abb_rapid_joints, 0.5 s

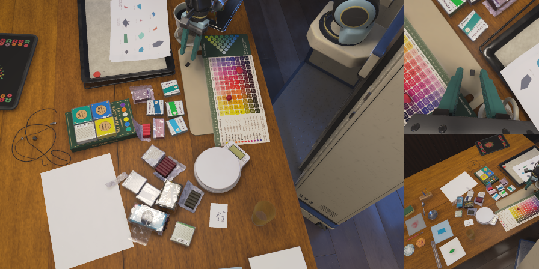R joints 70 35 10 123 -142 -19 -102, 441 -509 836, 32 2 -95, 6 -100 -1, 32. Torso joints 653. Camera 1065 -32 1791, -38 -24 -89, -59 80 3
MoveAbsJ [70.0,35.1,9.5,122.6,-141.8,-19.0,-101.7], vmax, fine, tool0;
g_MoveTo 31.6;
Set_torso [652.6];

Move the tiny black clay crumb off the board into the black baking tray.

MoveAbsJ [73.4,41.5,12.9,121.8,-139.6,-13.5,-106.0], vmax, fine, tool0;
